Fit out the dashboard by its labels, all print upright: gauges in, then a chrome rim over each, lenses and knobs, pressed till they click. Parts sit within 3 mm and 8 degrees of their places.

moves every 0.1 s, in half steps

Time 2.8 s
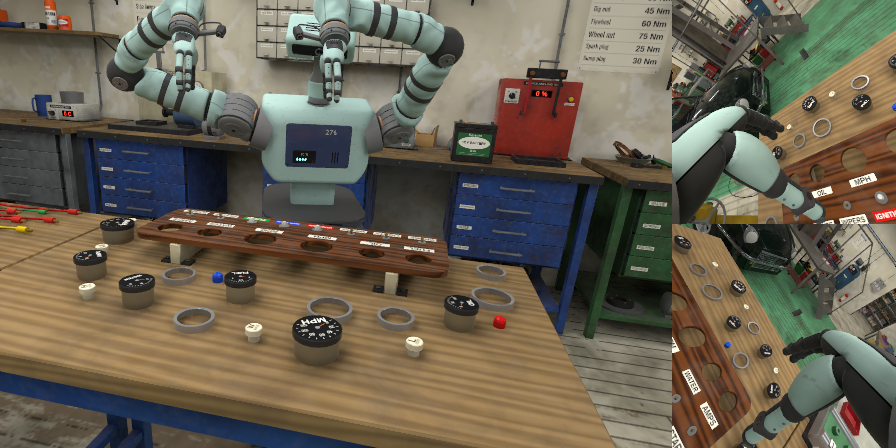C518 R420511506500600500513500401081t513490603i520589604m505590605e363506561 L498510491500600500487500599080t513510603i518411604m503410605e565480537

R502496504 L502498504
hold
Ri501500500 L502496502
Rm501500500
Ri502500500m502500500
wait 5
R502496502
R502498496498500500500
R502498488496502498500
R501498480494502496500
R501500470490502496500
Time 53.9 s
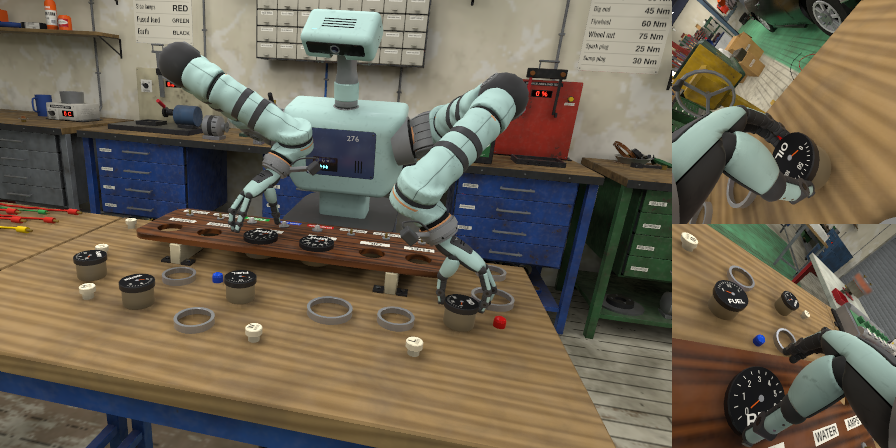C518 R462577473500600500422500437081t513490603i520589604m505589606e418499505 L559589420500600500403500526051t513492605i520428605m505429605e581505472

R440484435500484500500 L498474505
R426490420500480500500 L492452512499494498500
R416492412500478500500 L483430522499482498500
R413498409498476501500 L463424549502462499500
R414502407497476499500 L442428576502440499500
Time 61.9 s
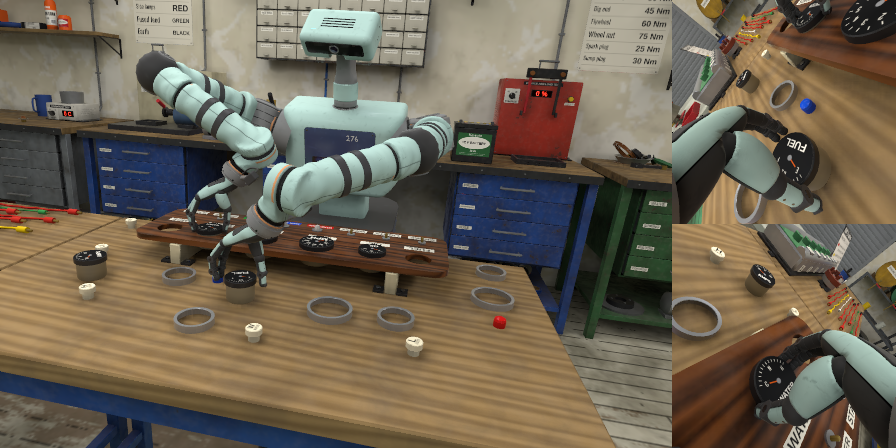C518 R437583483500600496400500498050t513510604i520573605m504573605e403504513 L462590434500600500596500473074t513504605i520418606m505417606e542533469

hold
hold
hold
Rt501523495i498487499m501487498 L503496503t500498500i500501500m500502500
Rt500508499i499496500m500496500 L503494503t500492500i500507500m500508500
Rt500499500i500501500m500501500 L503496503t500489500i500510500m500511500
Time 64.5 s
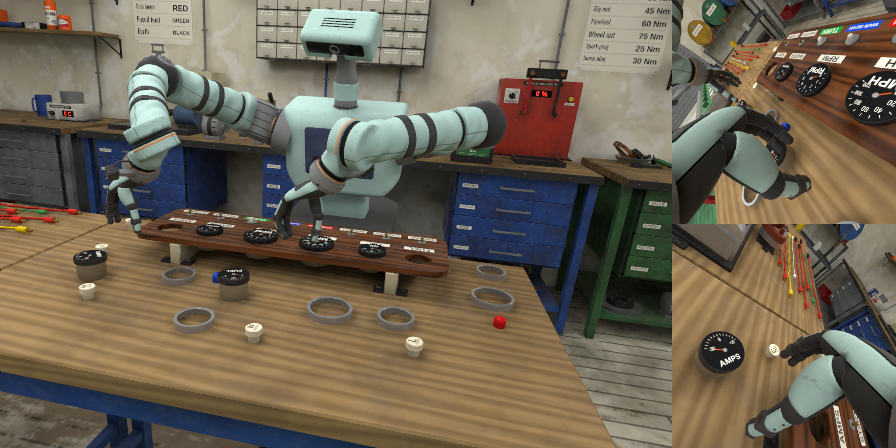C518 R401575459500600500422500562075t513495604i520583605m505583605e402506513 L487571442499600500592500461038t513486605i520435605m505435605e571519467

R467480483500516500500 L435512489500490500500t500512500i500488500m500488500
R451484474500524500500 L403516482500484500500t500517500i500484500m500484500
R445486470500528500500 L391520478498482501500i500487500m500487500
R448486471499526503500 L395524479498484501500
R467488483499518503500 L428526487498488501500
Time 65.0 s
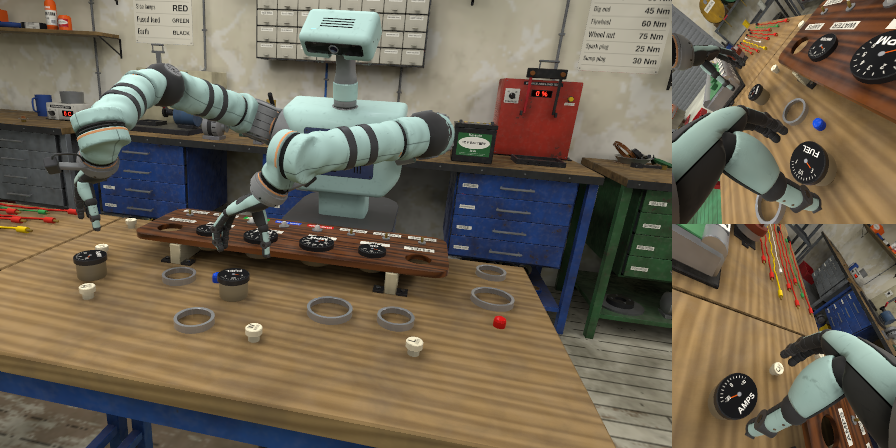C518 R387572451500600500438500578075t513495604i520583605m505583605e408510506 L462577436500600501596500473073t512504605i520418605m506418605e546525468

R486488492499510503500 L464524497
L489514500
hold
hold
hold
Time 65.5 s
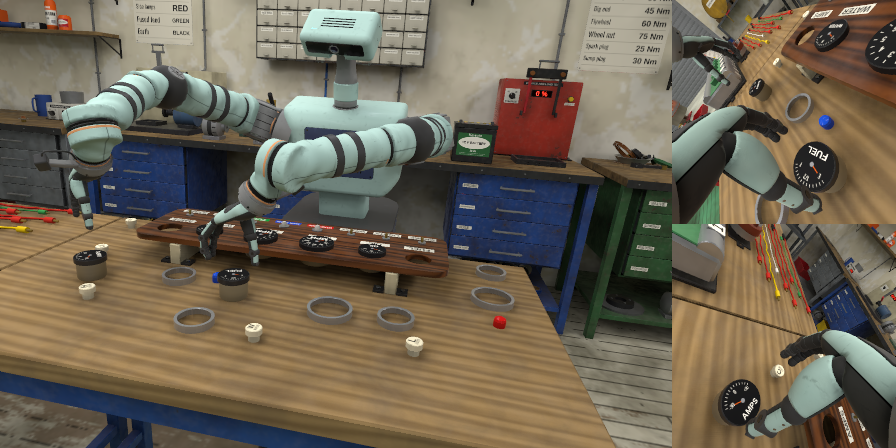C518 R386571451500600500440500580075t513495604i520583605m505583605e409511505 L459580435500600500597500474074t512504605i520417605m506417605e539528470

hold
R501496504
L506496504
hold
L504496505
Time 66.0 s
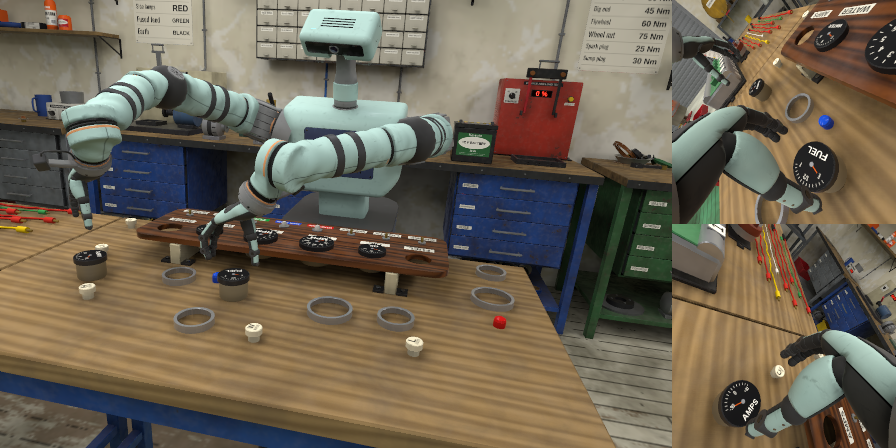C518 R386571451500600500440500580075t513495604i520583605m505583605e409511505 L459580436500600500597500474074t512504605i520417605m506417605e540528470

hold
hold
L505524507500496500500
L507548508
L507540506500498500500
R501496504 L504522505
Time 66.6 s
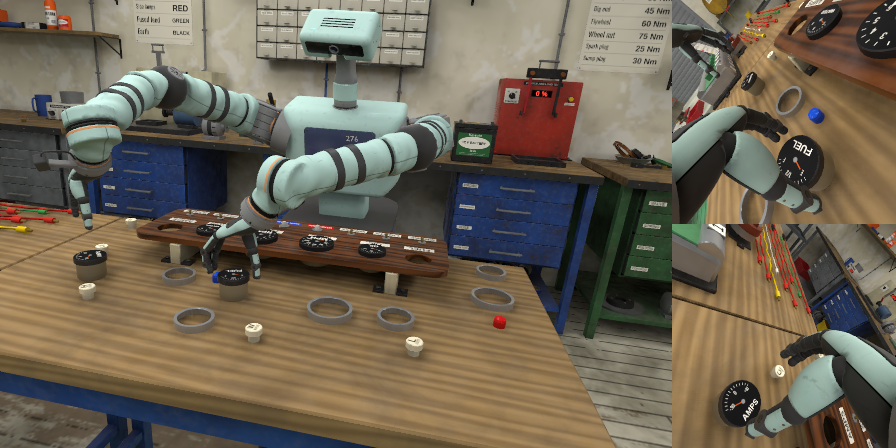C518 R386571451500600500440500580075t513495604i520583605m505583605e409511505 L459588436500600500597500476074t512504605i520417605m506417605e541532469

hold
hold
L503496503
hold
R505498502 Lt500498500i500503500m500503500
R507506502 Lt500492500i500509500m500508500
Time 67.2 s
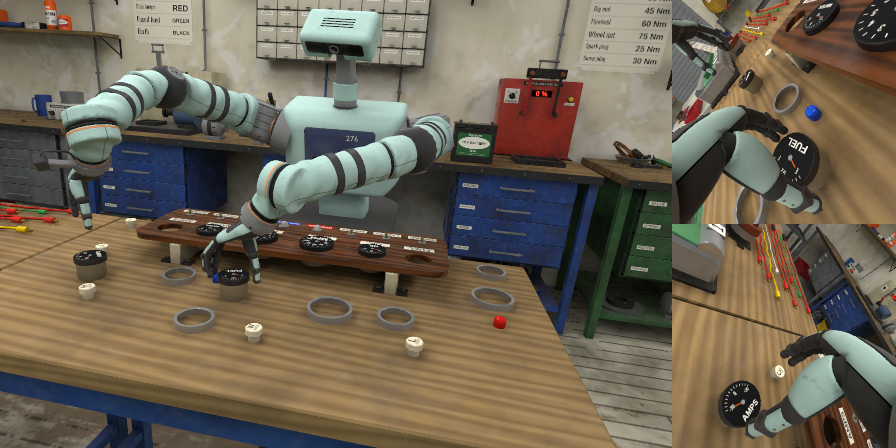C518 R386571451500600500440500580075t513495604i520583605m505583605e409511505 L459589436500600500597500476073t513504605i520418605m506418605e541533469

R508518499 Lt500488500i500512500m500512500
R508538499 Lt500489500i500512500m500512500
R507548502 L503500503t500490500i500510500m500511500
R503532503 Lt500496500i499502500m500501500
R503508503 L504496505t501484499i499506500m500504499
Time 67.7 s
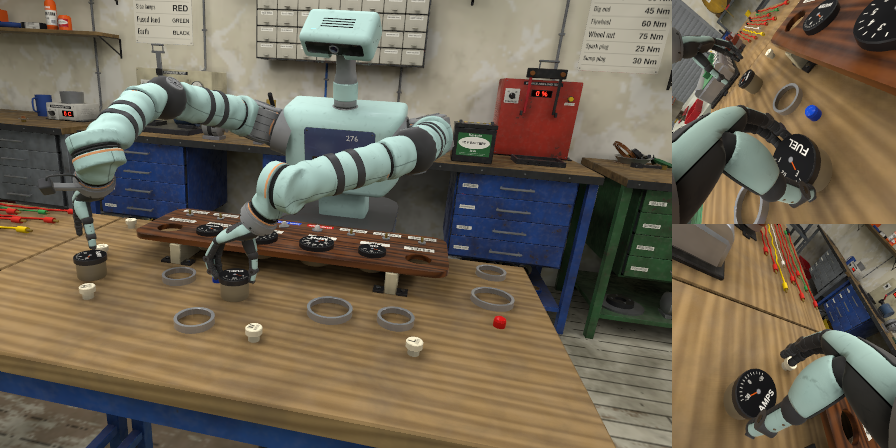C518 R387580450499600500440500580075t513495604i520583605m505583605e409517503 L459590436500600500597500476053t513495605i521429605m505430606e541533469

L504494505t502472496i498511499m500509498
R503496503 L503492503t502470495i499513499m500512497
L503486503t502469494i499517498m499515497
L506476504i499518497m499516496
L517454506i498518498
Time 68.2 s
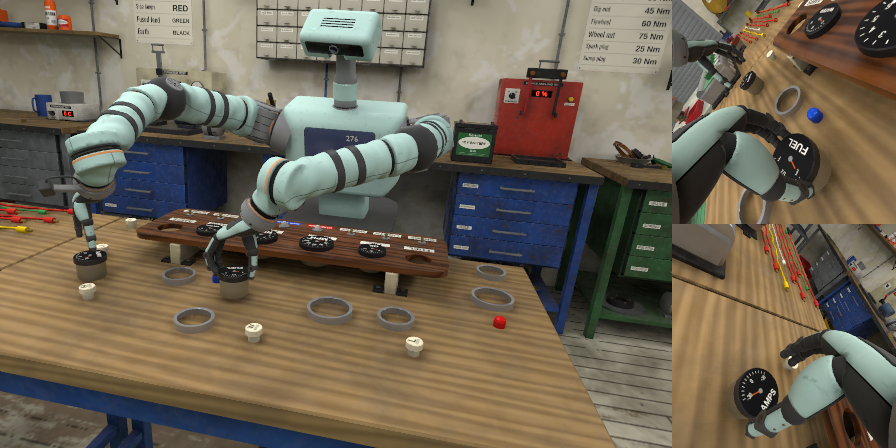C518 R387581450500600500440500580075t513495604i520583605m505583605e409517503 L459587436500600500597500476050t512492605i521429605m505429605e541531469

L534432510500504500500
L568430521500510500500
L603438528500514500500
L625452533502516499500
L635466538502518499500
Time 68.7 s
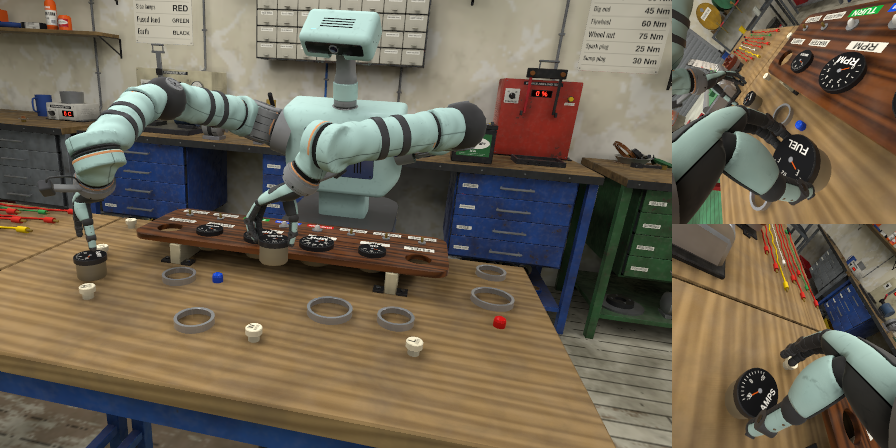C518 R387581450500600500440500580075t513495604i520583605m505583605e409517503 L480572442500600499595500468050t512493605i520430605m504430605e565519466

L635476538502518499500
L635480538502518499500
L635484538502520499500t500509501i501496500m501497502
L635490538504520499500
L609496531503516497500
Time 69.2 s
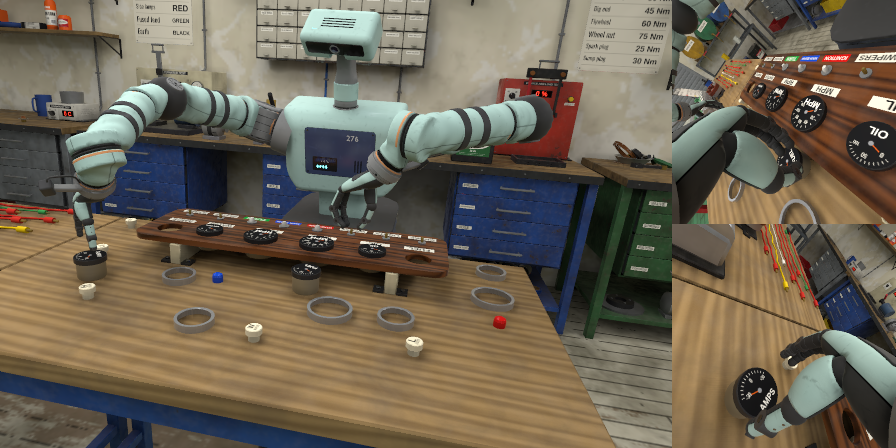C518 R387581450500600500440500580075t513495604i520583605m505583605e409517503 L517567452499600499588501452025t514477603i520439605m505438604e598515476

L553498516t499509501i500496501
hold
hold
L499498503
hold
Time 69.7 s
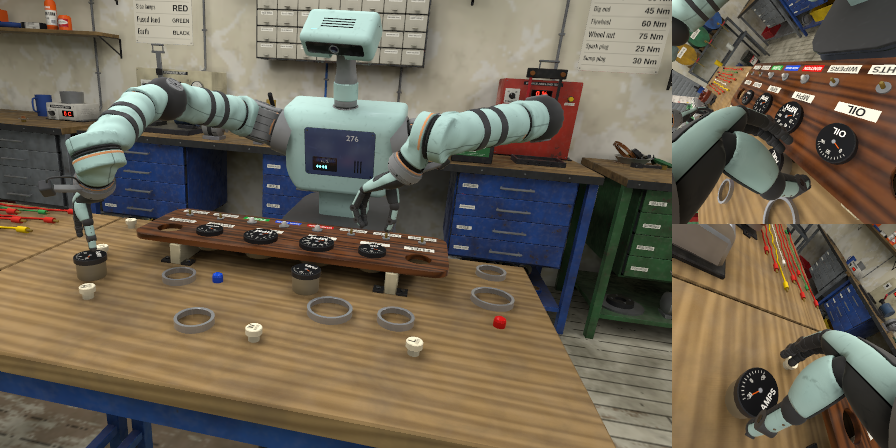C518 R387581450500600500440500580075t513495604i520583605m505583605e409517503 L523567453500600500586500449038t513486604i520435605m505436605e603515478

Lt500501500m500499500
R501474504 L492502501500498500500t500506500i500494500m500493500
R498446505 L477512496500494500500t500512500i500488500m500488500
R497446508 L444518488500486500500t500517500i500484500m500483500
R495464508 L407520481500478500500i500487500
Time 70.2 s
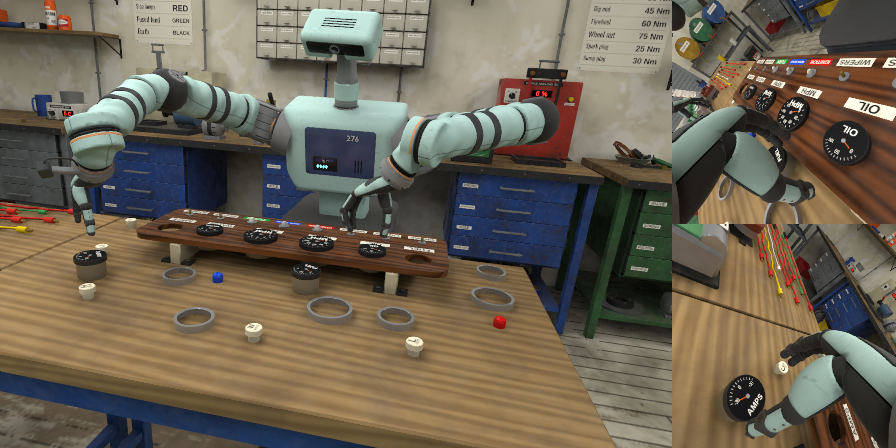C518 R387572450499600500440500580075t513495604i520583605m505583605e409512504 L517570452500600500589500454058t513496605i520425606m505425605e598516475

R494484507 L385524476498474501500
R497494503 L383530475498472501500
L412534483498478501500
L450534492497486503500
L478522498
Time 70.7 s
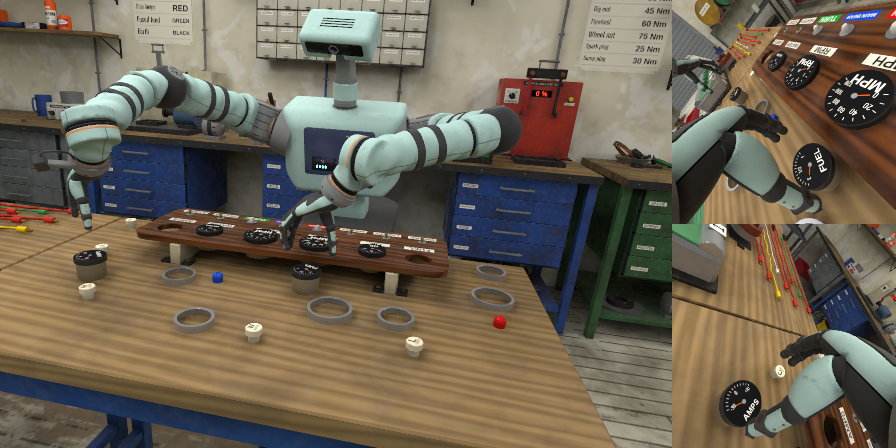C518 R386571450500600500440500580075t513495604i520583605m505583605e409511505 L492579446501600500596500472074t513504604i520417606m505418605e579521467

L496508501
hold
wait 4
L501496502
hold
hold
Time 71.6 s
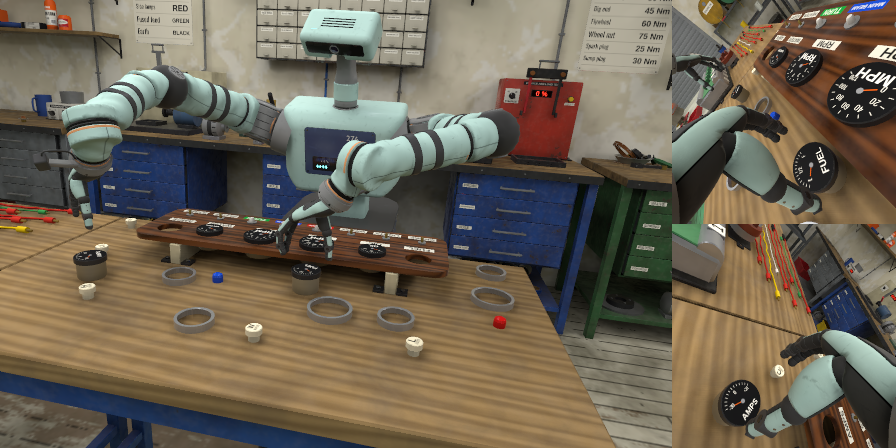C518 R386571451499600500440500580075t513495604i520583605m505583605e409511505 L491580446500600500596500473074t513504604i520417606m505418605e578522467

L501524504
L505550507
L504542505502500499500
L501522504
L501508504
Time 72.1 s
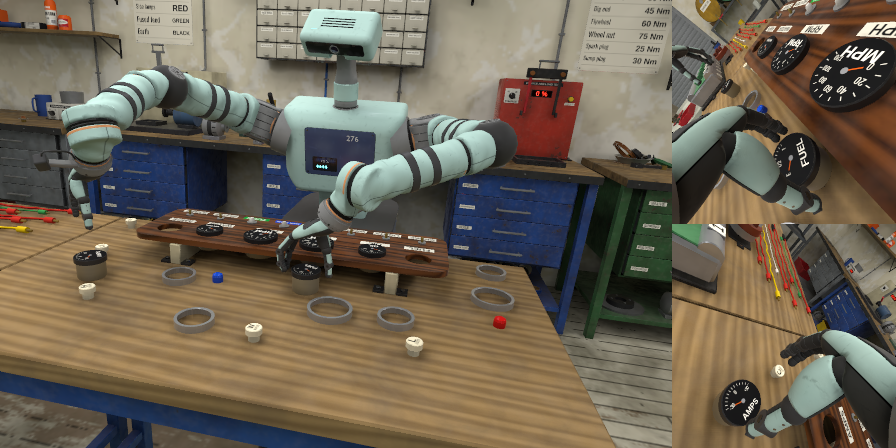C518 R386571450499600500440500580075t513495604i520583605m505583605e409511505 L492590446500600501596500473074t513504604i520417606m505418605e578527466

hold
hold
R505506502 Lt500493500i500504500m500506500
R506518500 L501496502t500488500i500510500m500511500
R504538500 Lt500487500i500510499m500512500
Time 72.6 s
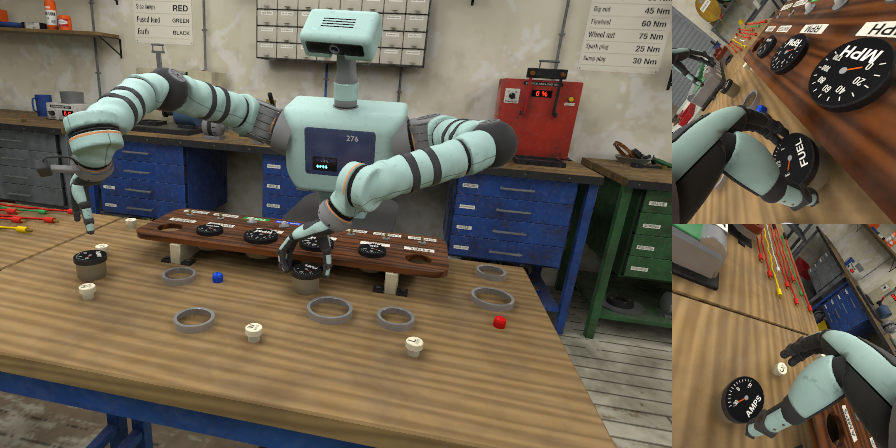C518 R387574450499600500440500580075t513495604i520583605m505583605e410512504 L492589446500600501596500473060t513496604i520424606m505425605e578527467

R503550503 Lt500488500i500510499m500512500
R503534503 Lt500495500i500510500m501500500
Lt500489499i500503500m500504499
L501494504t501477497i499507500m500509498
R501496504 L501492504t503467493i499512499m499515497
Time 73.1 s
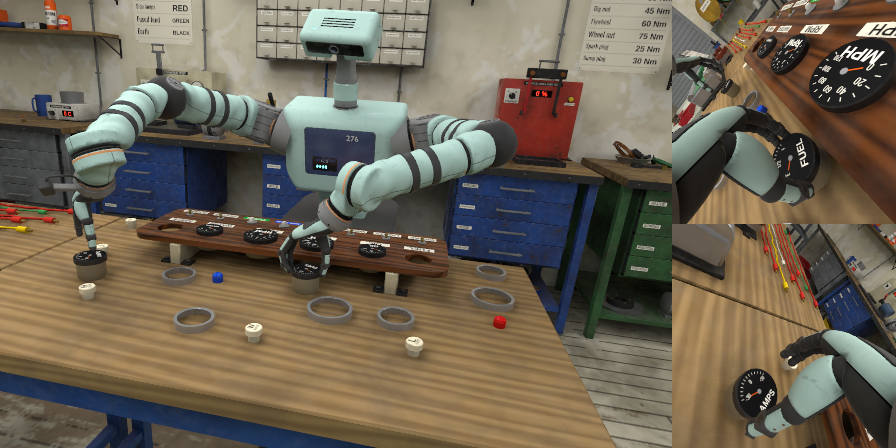C518 R387580450499600500440500580075t513495604i520583605m505583605e409517503 L492589446500600501596500473051t512492604i520427605m505428605e578527467

L501486502t503469494i499514499
L501474502498500501500t503469493i499516499m500517497
L501446504
L506422504t502469493
L520418507500496500500
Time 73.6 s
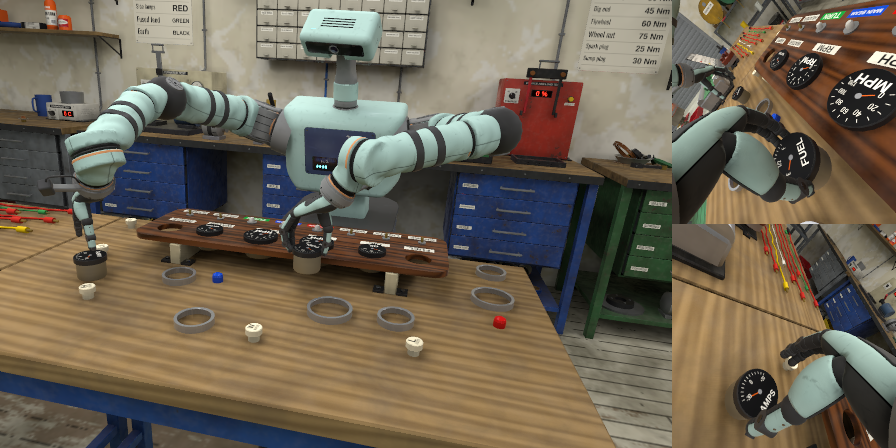C518 R387580450500600500440500580075t513495604i520583605m505583605e409517503 L492576447500600500596500473050t513491605i520428605m506428605e579521468

L539428513500494500500
L569450518500490500500
L599472523500484500500
L619484529500482500500
L624490531502480499500
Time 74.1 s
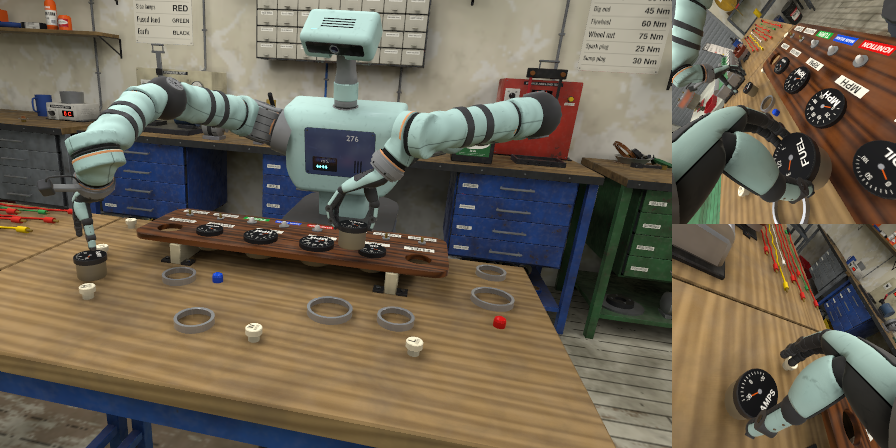C518 R387580450500600500440500580075t513495604i520583605m505583605e409517503 L516567452499600499599500487050t513491605i520428605m506429605e601513477

L624496531502480499500
L621502530502480499500
L612506527502482499500
L593510524501486497500
R500498504499500498500 L560512517501490497500
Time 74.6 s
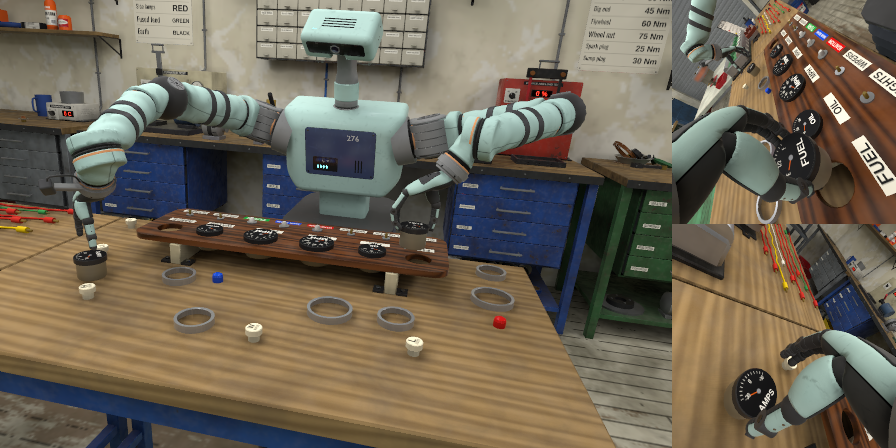C518 R387580450500600500440500580075t513495604i520583605m505583605e409517503 L545569459500600499600500503050t513491605i520428605m506429605e625512500

L530512510
R499498503 L510508505
hold
hold
hold
hold
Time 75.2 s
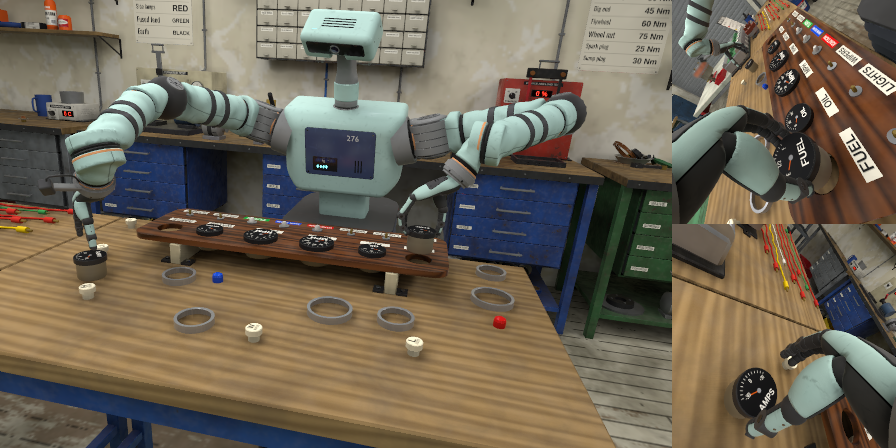C518 R387580450500600500440500580075t513495604i520583605m505583605e409517503 L548571460500600499600500504050t513491605i520428605m506429605e627513503

hold
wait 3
R500524504502500499500 L499508498503500501500
R500548504 L499520496504500500500
R500542504 L499526496e492500486
R500522504 L500526500e493504488
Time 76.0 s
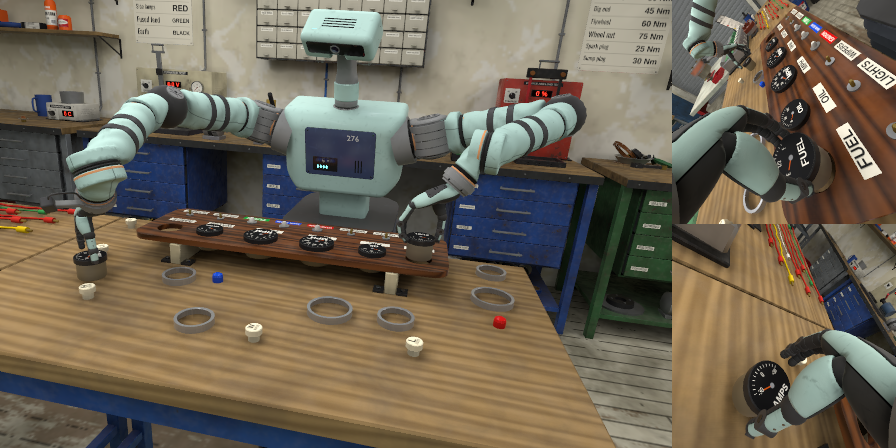C518 R387588450500600501440500580075t513495604i520583605m505583605e409522502 L548575459500600502600500504050t513491605i520428605m506429605e626513501

R501506504 L500526504e496508489
L500530504t503468492m499516496
L499528503
L498522501
L499510503
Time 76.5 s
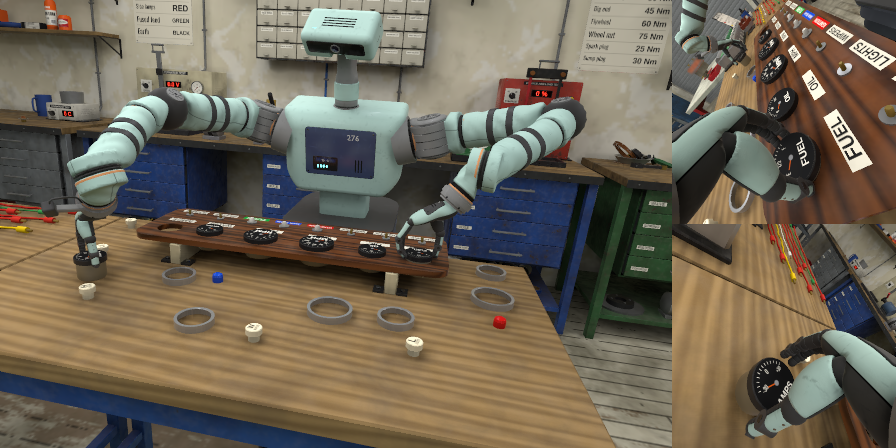C518 R388589450501600501440500580075t513495604i520583605m505583605e409523502 L548583459500600502600500504050t514491605i520428605m505429605e625516499

hold
R500498504
hold
Rt500503500i500498500m500497500 Lt501475496i499512499m500512498
R499496503t500509500i500492500m500491500 Lt500492500i500504500m500504500
Rt500512500i500488500m500487500 Lt500501500i500499500m500499500
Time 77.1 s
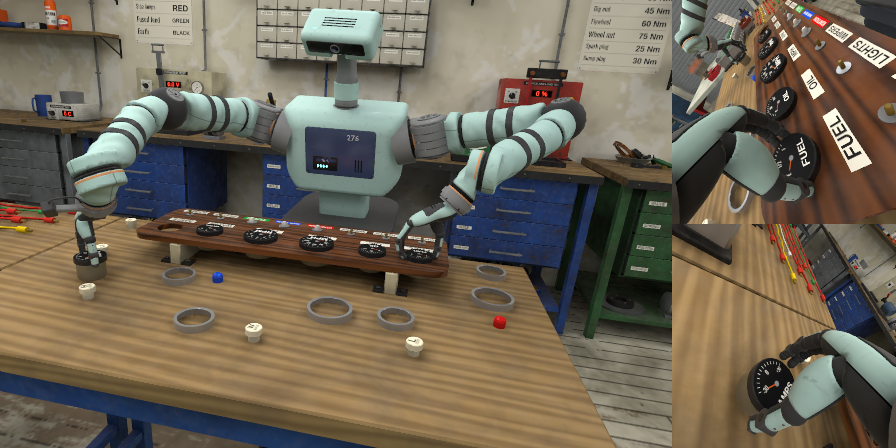C518 R387589450501600501440500580065t513501605i520578606m505578605e409523502 L548583459500600501600500504052t514493605i520428605m505429605e625516499

Rt500511500i500489500m500488500 Lt500501500i500498500
R499498503t500511500i500489500m500489500 Lt500501500i500497500m500497500
Rt500505500i499500500m500499500 L501496502t500501500i500497500m500497500
R501496504t501517499i499496500m500495499 L501492502t500505499i500495500m500493500
Rt502529496i499490500m500490498 L498484501t500511499i500490500m500487500
